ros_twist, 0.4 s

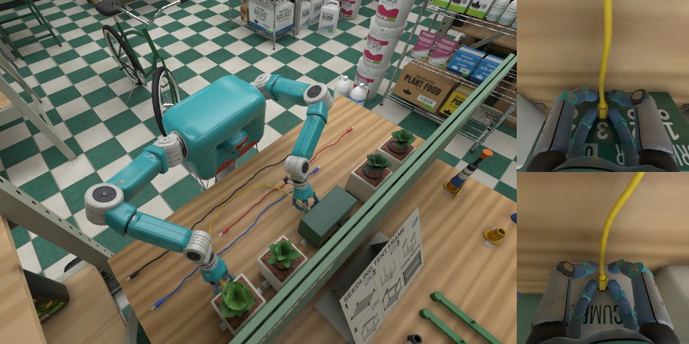R 517 -431 873, 37 -3 -93, 70 66 26, 27, tips 0 -21 123, 19 0 122, 0 20 123, -20 0 123. L 544 -7 874, 37 -3 -93, -60 75 -27, 27, tips 0 20 123, 19 0 123, 0 -20 123, -20 0 123. Base. Camera 770 -479 1791, -43 41 -80, 72 69 -3

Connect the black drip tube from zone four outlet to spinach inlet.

right_twist: {linear: {x: -0.005, y: -0.001, z: 0.012}, angular: {x: 0.00, y: 0.00, z: 0.00}}
right_gripper: {position: 0.032}
right_thumb: {thumb_x: 0.000, thumb_y: 0.004, thumb_z: 0.000}
right_index: {index_x: -0.003, index_y: 0.000, index_z: -0.001}
right_middle: {middle_x: 0.000, middle_y: 0.000, middle_z: 0.000}
right_ring: {ring_x: 0.002, ring_y: 0.000, ring_z: 0.000}
left_twist: {linear: {x: -0.005, y: 0.000, z: 0.010}, angular: {x: 0.00, y: 0.00, z: 0.00}}
left_gripper: {position: 0.032}
left_thumb: {thumb_x: 0.000, thumb_y: -0.006, thumb_z: -0.001}
left_index: {index_x: -0.004, index_y: 0.000, index_z: -0.003}
left_middle: {middle_x: 0.000, middle_y: 0.002, middle_z: -0.001}
left_ring: {ring_x: 0.004, ring_y: 0.000, ring_z: -0.001}
cmd_vel: {linear: {x: -0.001, y: 0.000}, angular: {z: 0.000}}
